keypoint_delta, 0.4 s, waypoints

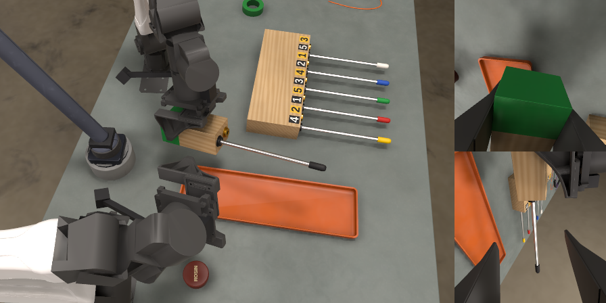R -58 596 306, 47 40 79, -9 -87 49, 75. L -98 671 465, 7 94 -33, 40 27 87, 60. Camera 781, 1 85 52, 100 -1 0

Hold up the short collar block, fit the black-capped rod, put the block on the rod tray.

R491509529508485511503479498 L468497508500494465495491493
